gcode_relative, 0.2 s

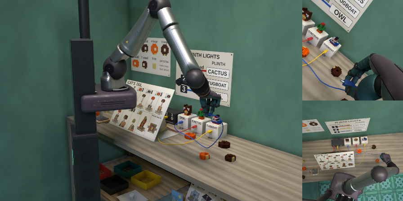R 437 -237 218, 16 14 -98, 83 52 21, 7, tips 15 35 124, 25 56 126, 6 58 125, -10 43 56, -22 42 51. Base. Camera -212 -1426 602, 29 93 -24, 95 -30 0

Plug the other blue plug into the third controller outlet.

G91 G1 X19.7 Y22.6 Z23.2 A2.0 B-2.5 C-7.2 S0.0
